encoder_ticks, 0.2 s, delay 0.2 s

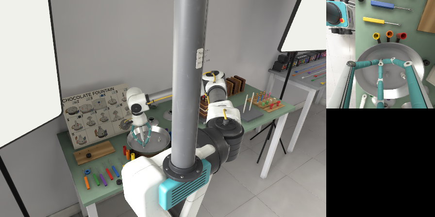R joints 93 49 -106 111 85 -82 88, 540 -246 94, -4 -10 -99, 90 -44 1, 11, tips 0 -12 198, 11 6 198, -10 5 198. Torso joints 390. Base. Camera -288 255 907, 68 -52 -52, -60 -80 1
3101,2603,838,3308,3010,1117,3054,11,0,-12,198,11,6,198,-10,5,198,390,0,0,2048

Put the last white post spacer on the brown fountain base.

3085,2599,833,3300,2996,1130,3055,0,0,-5,196,4,1,195,-4,1,196,390,0,0,2048
